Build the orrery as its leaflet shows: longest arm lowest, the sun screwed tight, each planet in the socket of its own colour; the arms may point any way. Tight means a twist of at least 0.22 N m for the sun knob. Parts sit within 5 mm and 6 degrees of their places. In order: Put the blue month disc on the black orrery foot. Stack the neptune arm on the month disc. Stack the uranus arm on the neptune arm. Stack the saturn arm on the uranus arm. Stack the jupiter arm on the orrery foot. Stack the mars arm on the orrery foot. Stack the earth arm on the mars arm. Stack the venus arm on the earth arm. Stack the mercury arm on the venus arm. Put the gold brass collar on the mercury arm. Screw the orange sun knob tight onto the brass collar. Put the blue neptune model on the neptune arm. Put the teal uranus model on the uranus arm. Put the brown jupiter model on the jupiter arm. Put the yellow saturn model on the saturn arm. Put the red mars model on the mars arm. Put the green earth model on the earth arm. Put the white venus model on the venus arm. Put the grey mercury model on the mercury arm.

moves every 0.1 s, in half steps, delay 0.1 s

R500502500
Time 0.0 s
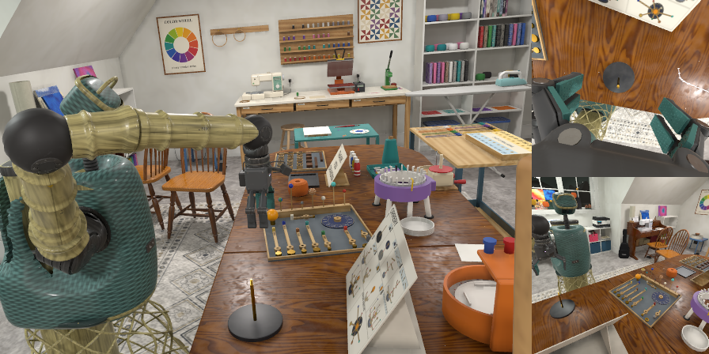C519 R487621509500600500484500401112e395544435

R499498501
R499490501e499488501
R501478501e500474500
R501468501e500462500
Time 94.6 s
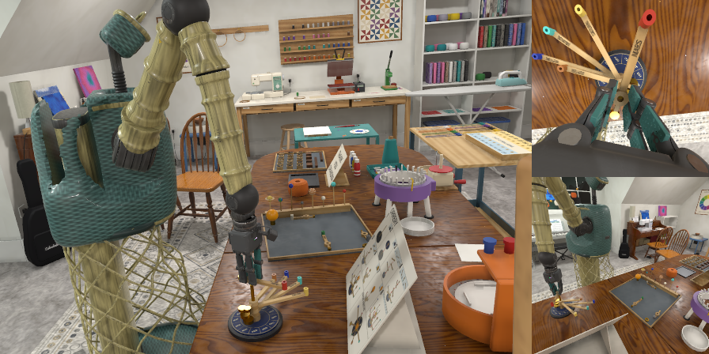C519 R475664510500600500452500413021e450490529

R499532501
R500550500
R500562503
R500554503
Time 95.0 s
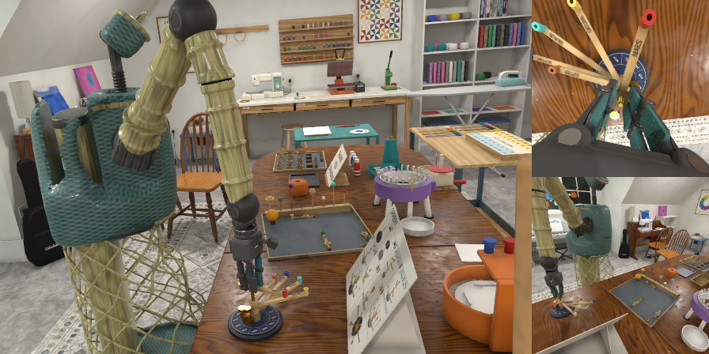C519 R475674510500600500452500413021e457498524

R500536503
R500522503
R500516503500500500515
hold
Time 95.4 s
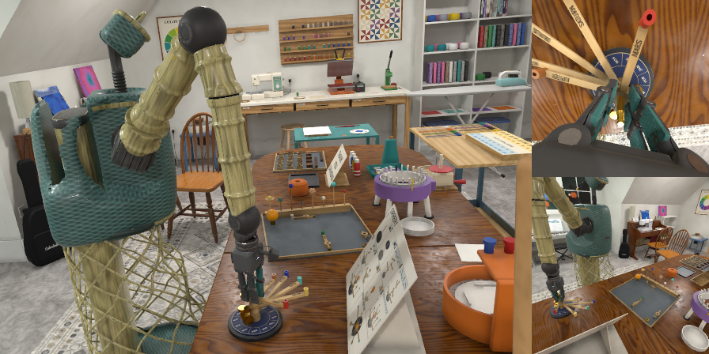C519 R475679510500600500452500413022e461503521

hold
hold
hold
hold
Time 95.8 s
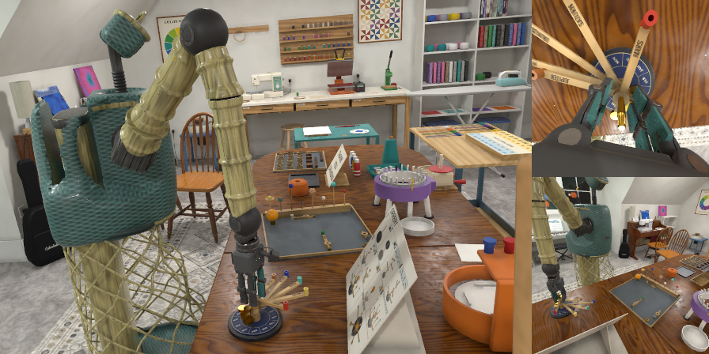C519 R475680510500600500452500413036e461503521

R500502500
hold
hold
hold
hold
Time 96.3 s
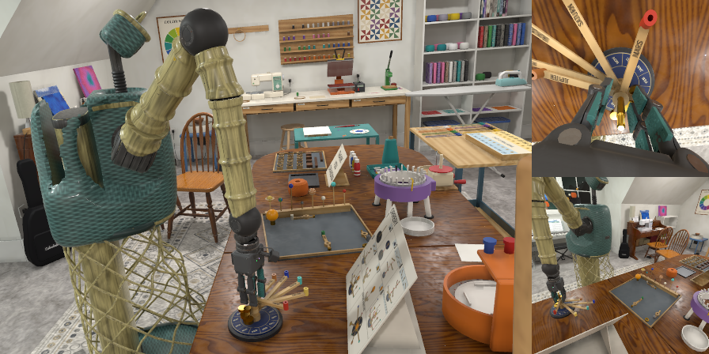C519 R475680510500600500452500413036e461503521

hold
hold
R499500501
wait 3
R500488503
R500470503
R500442503500498500500
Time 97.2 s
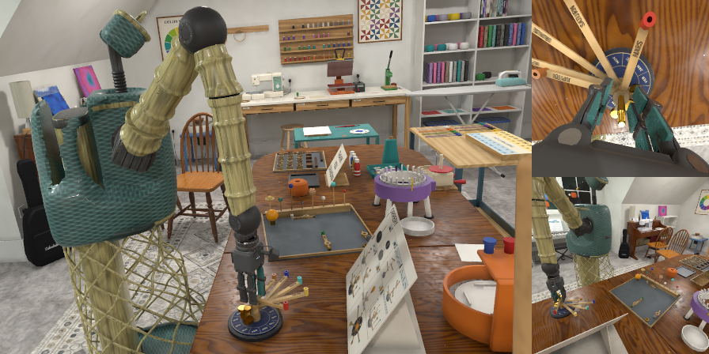C519 R475675510500600500452500412036e459500523

R500416506500496500500
R508404515500492500500
R515404528500486500503
R524420541499476501500
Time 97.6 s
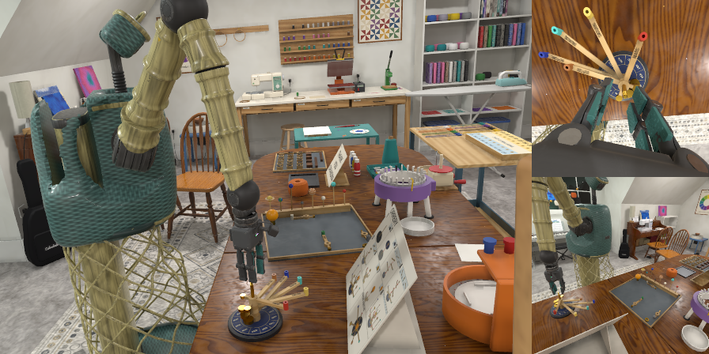C519 R478654515501600500459500409039e447485534

R534444555499468501500
R544474570501460501500
R552496583501452501500
R555516588500448500500
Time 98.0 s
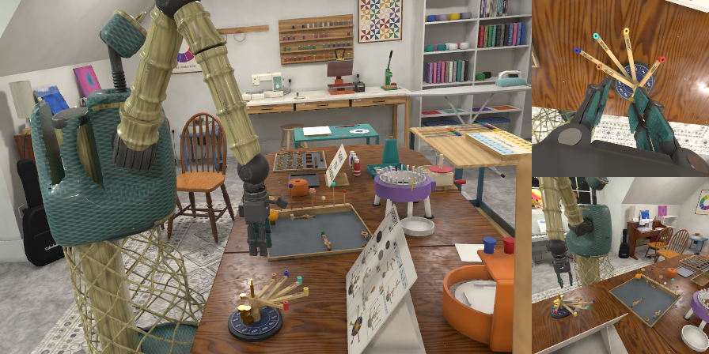C519 R486649528500600500485500401039e446480546

R555528591500450500500
R556532592501450499500
R556532590501448499500
R555534588501448499500
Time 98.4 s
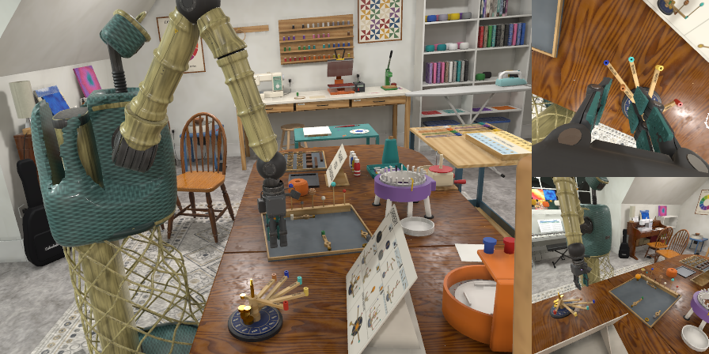C519 R498655547500600499524499403039e459484555

R556534590501450499500
R558532591501450499500
R556532590501448499500
R555534591501448499500
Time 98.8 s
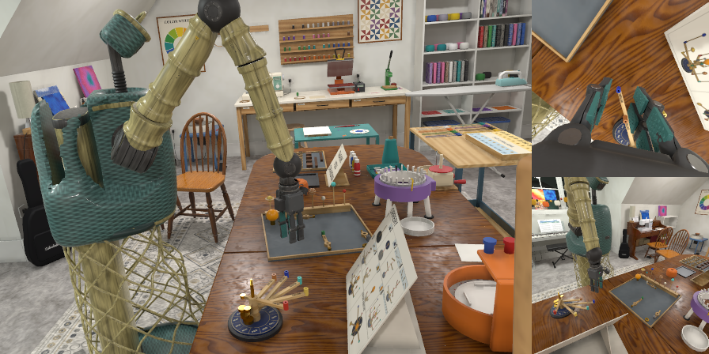C519 R512663569500600499562500422039e470491564

R555534591503450500500
R556532590503450500500
R558532588501448499500
R556534590501448499500
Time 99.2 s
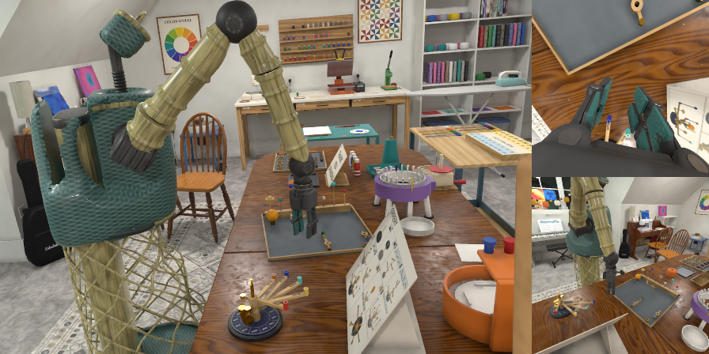C519 R524670589499600500587501451039e481499572

R555534591501450499500
R556532590501450499500
R555532588501450499500e538546518
R550532581501454499500e535546515
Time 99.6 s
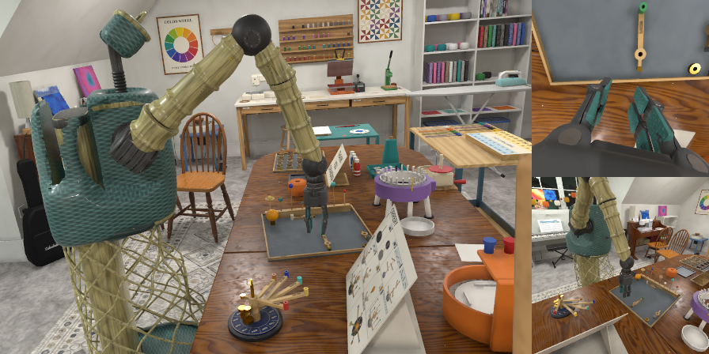C519 R534676606499600500598501482039e490510579

R544534570501460499500e532544516
R532542551501470499500
R520550532501482499500
R508544515501492499500
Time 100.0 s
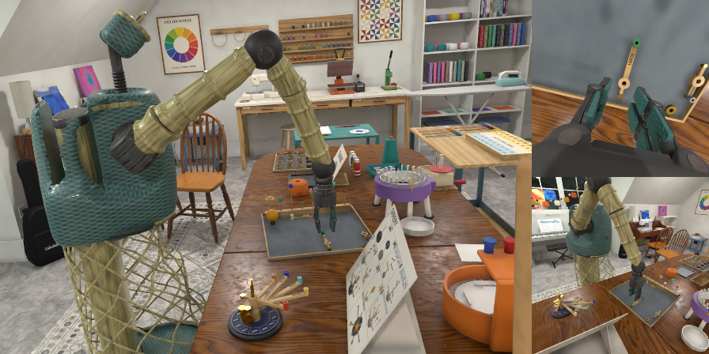C519 R541684617499600500600501506039e497520583

R502528504
R500514500
hold
hold
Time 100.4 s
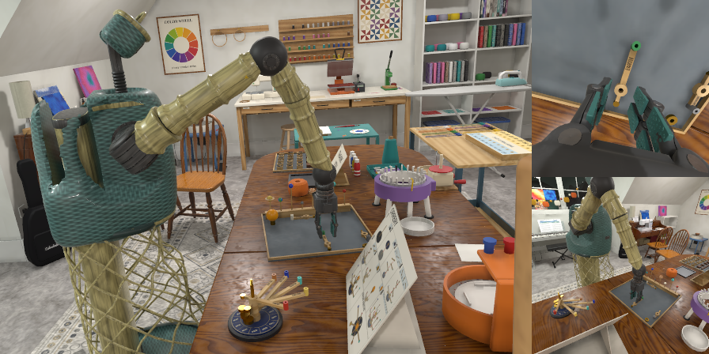C519 R542688618500600500600500507039e499523585

hold
hold
R501514499
R503528497
R501538499
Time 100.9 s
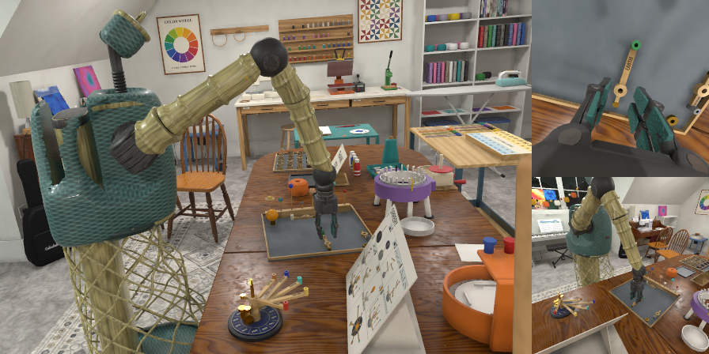C519 R542691618500600500600500507039e500525585

R501540499
R500534500
R497526500
R500514500
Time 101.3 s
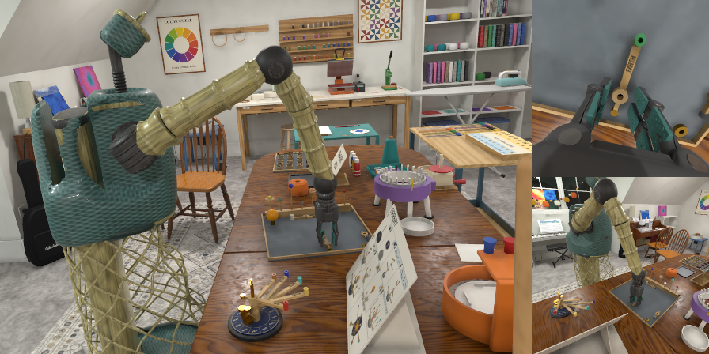C519 R542698617500600500600500507039e503531587

hold
hold
R499500501500502500461
hold
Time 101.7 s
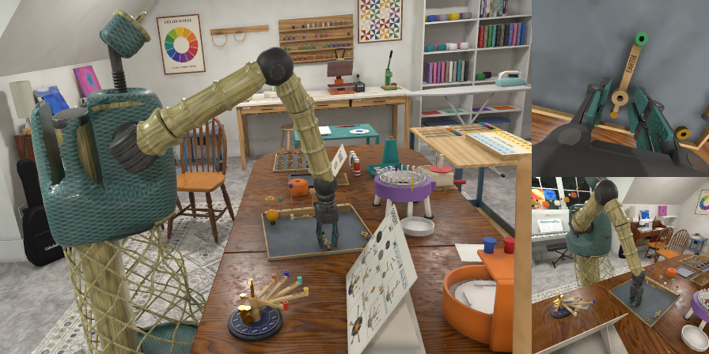C519 R542698617500600500600500506031e503531587

hold
hold
hold
hold
R499490499
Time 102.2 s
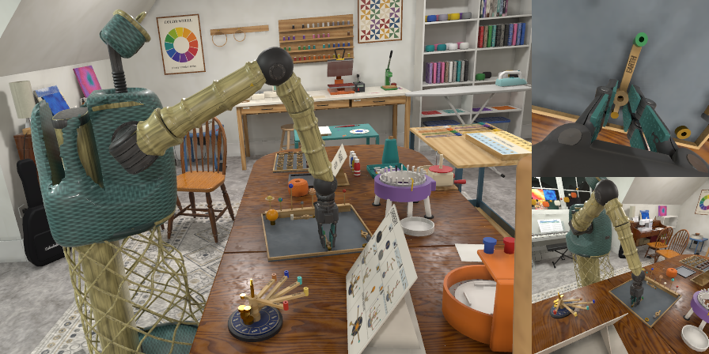C519 R542698617500600500600500506021e503531587

R497474497
R492452490500504500500
R485440478500510500500
R473448456500518500500
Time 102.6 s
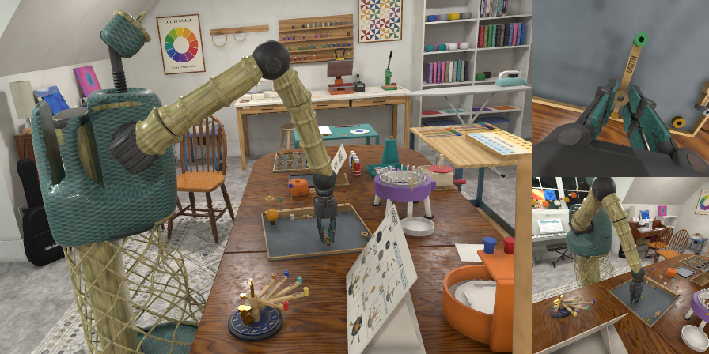C519 R541689615500600500600500502021e499523584

R462462435500524500500
R454472420499530501500
R449474413499534501500
R446474410499536501500
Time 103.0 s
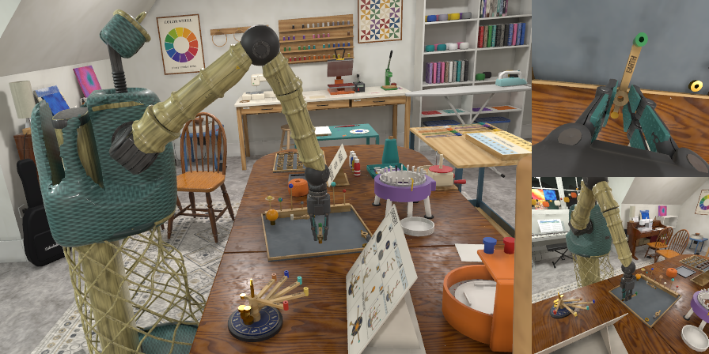C519 R531681598500600500598500480021e491512577

R446474410500536500500
R446476410500536500500
R446476410499536501500
R448476412499536501500
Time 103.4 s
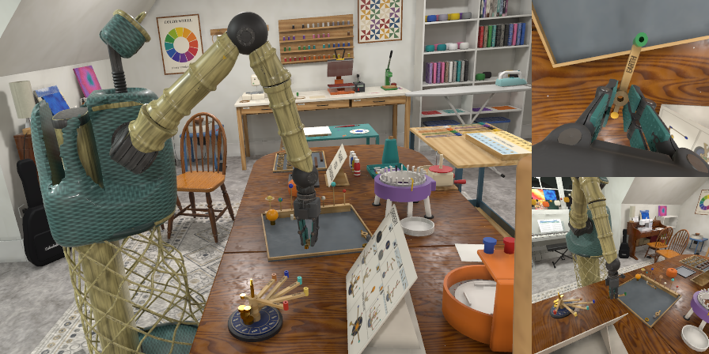C519 R520675579501600501589500454021e483504566

R446474410499536501500
R446474410499536501500
R446476410499536501500
R446476410499536501500
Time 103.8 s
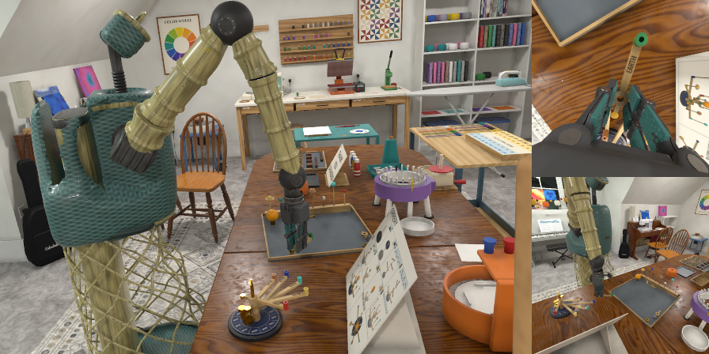C519 R508669559500600501573500432021e473497554

R448476412499536501500
R446476410499536501500
R446474410499536501500
R446474410499536501500
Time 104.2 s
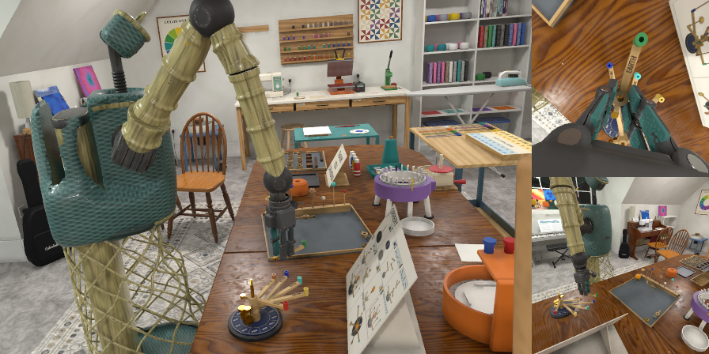C519 R495663537500600501549501413021e461491542

R449474410499536501500
R449476413499534501500
R452478419499532501500
R463486437497526500500
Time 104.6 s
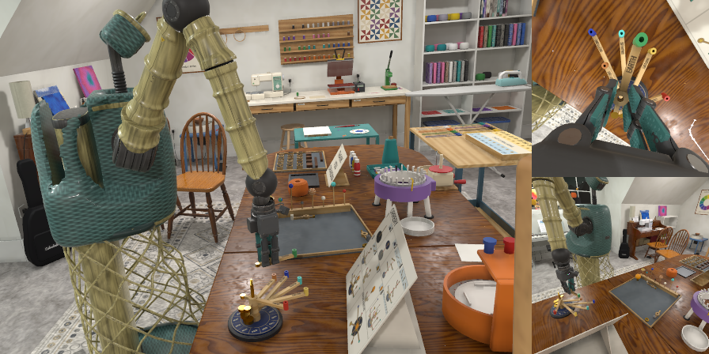C519 R485658521500600501528501404021e447487531

R475496456497518500500
R489506476499510501500
R497514489
hold
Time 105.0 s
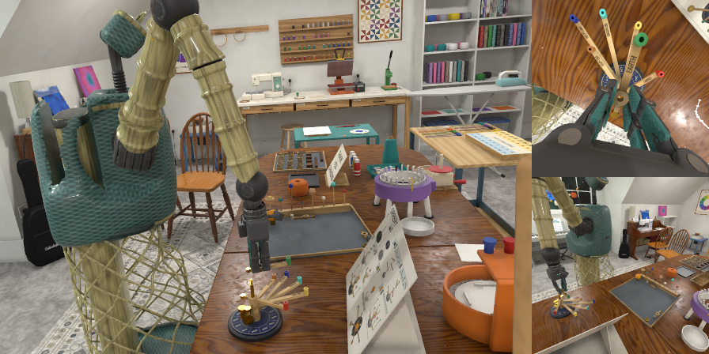C519 R482659514500600501519501402021e445488528

R500504500
hold
hold
hold
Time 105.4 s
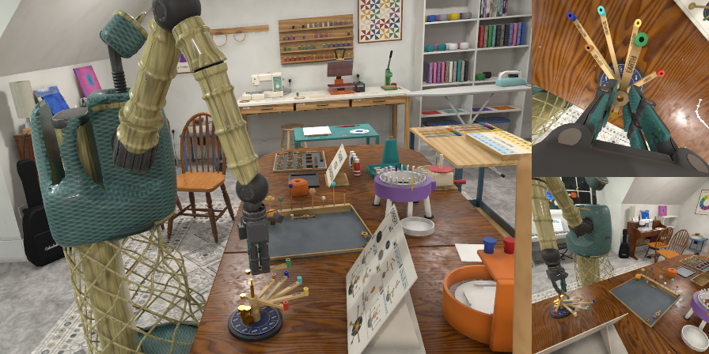C519 R482659514500600500520500402021e446488528

hold
hold
hold
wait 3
R488504495
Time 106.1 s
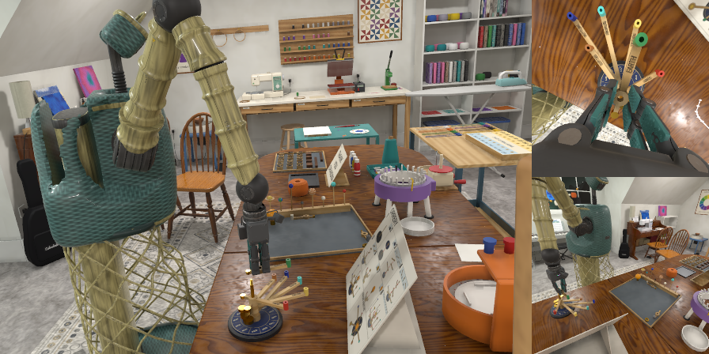C519 R482659514500600500520500402021e446488528

R478504488
R470506483
R468508482
R480514490
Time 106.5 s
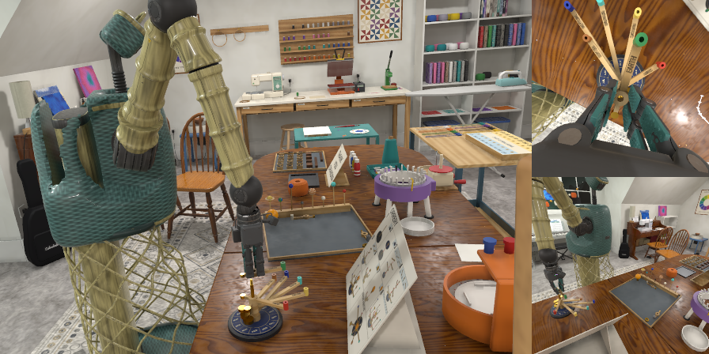C519 R476660510500600501520501402021e443488525

R493518496
R500520500497500500500
R501516501
R499508501
